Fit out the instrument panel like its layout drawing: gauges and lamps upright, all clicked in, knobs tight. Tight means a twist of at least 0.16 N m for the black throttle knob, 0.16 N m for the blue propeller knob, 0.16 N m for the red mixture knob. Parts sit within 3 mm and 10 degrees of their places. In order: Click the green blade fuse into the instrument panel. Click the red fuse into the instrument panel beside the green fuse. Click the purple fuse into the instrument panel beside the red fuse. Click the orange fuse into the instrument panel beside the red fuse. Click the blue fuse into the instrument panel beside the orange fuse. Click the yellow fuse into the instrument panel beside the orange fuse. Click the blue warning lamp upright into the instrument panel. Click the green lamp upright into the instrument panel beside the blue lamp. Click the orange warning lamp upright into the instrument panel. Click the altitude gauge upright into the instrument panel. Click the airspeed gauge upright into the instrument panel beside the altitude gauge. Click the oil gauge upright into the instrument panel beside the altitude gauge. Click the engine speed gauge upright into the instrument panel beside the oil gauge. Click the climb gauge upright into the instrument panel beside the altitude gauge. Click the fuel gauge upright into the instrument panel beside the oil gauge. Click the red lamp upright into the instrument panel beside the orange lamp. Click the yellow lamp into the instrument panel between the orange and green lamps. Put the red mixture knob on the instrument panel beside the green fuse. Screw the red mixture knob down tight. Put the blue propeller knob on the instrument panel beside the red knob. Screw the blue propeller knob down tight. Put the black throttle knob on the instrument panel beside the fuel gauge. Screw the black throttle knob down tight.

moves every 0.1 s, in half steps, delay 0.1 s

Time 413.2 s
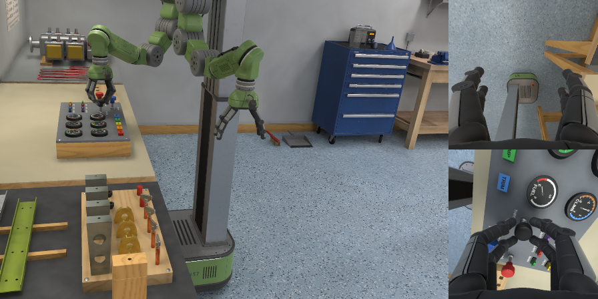C522 R387633688500600500440500420020t518482647i518518647m482518647r482482647e426593750 L525621589500600500404500474126t518574647i518426647m482426647r482574647e491579655

R500500503500390500500
R500498503500390500500
R502498501500392500500
R500498503500392500500
R502500504500390500500
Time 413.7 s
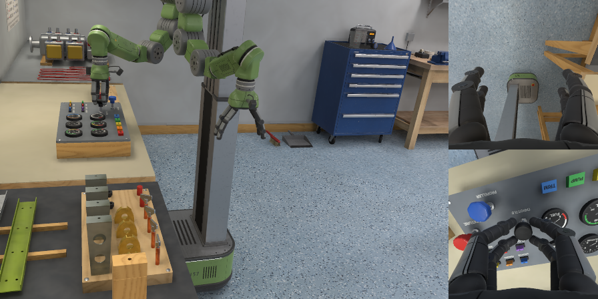C522 R387633688500600500528500404020t518482647i518518647m482518647r482482647e427589751 L525621589500600500404500474126t518574647i518426647m482426647r482574647e491579655

R500500503499390502500
R502500501500392500500
R502498501500392500500
R502498504500390500500
R500498503500390500500
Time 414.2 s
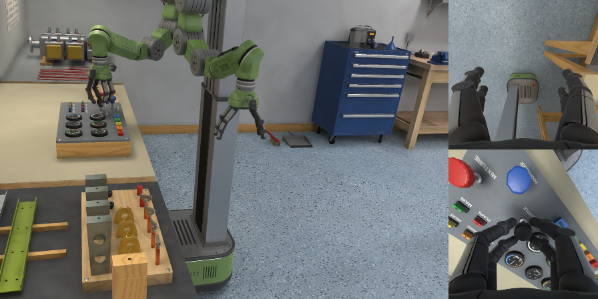C522 R387633688500600500599500486020t518482647i518518647m482518647r482482647e427586752 L525621589500600500404500474126t518574647i518426647m482426647r482574647e491579655

R500500503500392500500
R500500503500392500500
R500498503500390500500
R500498503500390500500
R500498503498392499500
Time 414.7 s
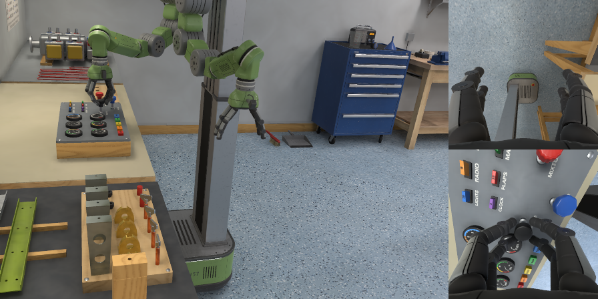C522 R387633688500600501563500578020t518482647i518518647m482518647r482482647e428582752 L525621589500600500404500474126t518574647i518426647m482426647r482574647e491579655

R503498502498392499500
R502500504499390502500
R500500503499390502500
R502498501500392500500
R502498501500392500500
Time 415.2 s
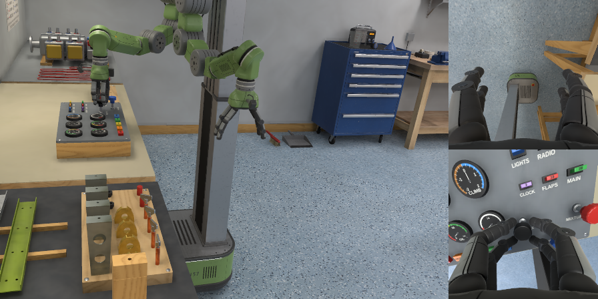C522 R387633688500600500475500597020t518482647i518518647m482518647r482482647e428578753 L525621589500600500404500474126t518574647i518426647m482426647r482574647e491579655

R500498503500392500500
R500498503500390500500
R500498503498414499500
R500500503498460499500
hold
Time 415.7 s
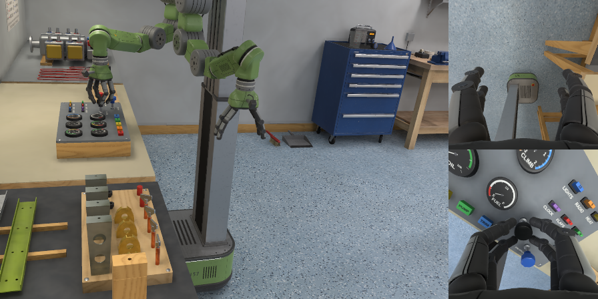C522 R387633688500600500409500542020t518482647i518518647m482518647r482482647e428574753 L525621589500600500404500474126t518574647i518426647m482426647r482574647e491579655

R500498503500500500500
R502498501t500505500i500495500m500494500r500505500
hold
Rt500505500i500495500m500494500r500505500
Rt500505500i500494500m500494500r500505500
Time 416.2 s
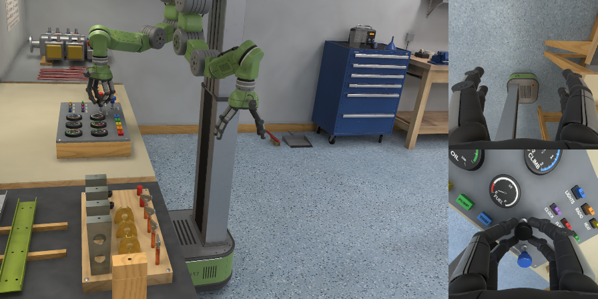C522 R387633688500600500409500541011t518487647i518514647m482513647r482486647e428574753 L525621589500600500404500474126t518574647i518426647m482426647r482574647e491579655

Rt500501500i500499500m500499500r500505500
Rr500502500
Rt500505497i500492496m500491496r500506497
Rt500510496i500486494m500485494r500511495
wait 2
R500498503500524500500m500489495
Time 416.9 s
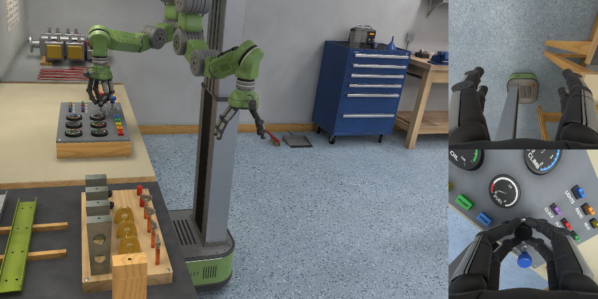C522 R387633688500600500409500541005t519490646i518511646m482510646r482490646e428574753 L524621589500600500404500474126t518574647i518426647m482426647r482574647e491579655

R500498503500568500500e500490500 Le501502498
R502498501500598500500m500488495r500510496
R502498501499606502500t499508497i500488495r500511495
R500498503499608502500t499509496i500486494m500486493r500512494
R500498503500608500500i500485493m500484492r500514493
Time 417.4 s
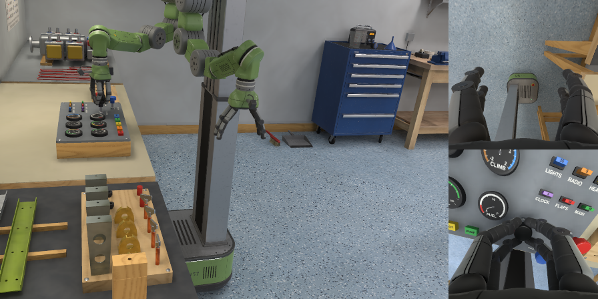C522 R387633688500600500469500595003t519490646i518510646m482509646r482491646e428576753 L525621589500600500404500474126t518574647i518426647m482426647r482574647e491579655

R500498503500608500500t499510495i500485493
R500496503500608500500m500485493
R500496503500608500500
R500498503500608500500
R500496503500608500500
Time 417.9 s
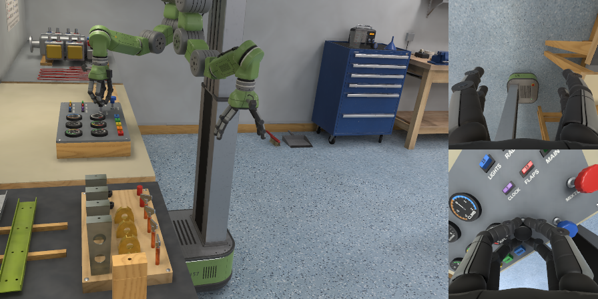C522 R387633688500600500557500582002t519491646i518509646m482508646r482491646e428581753 L525621589500600500404500474126t518574647i518426647m482426647r482574647e491579655

R500496503500608500500
R500496503500608500500
R500496503500608500500
R500496503500608500500
R500496503500608500500
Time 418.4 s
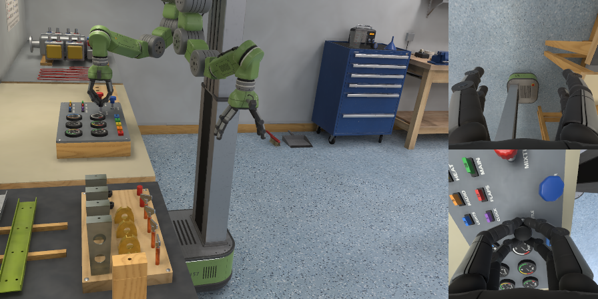C522 R387633688500600500600500494002t519491645i518509646m482508646r482491646e428585752 L525621589500600500404500474126t518574647i518426647m482426647r482574647e491579655

R500496503500608500500
R500496503500608500500
R502496504500608500500
R502496504500608500500
R502496504500608500500
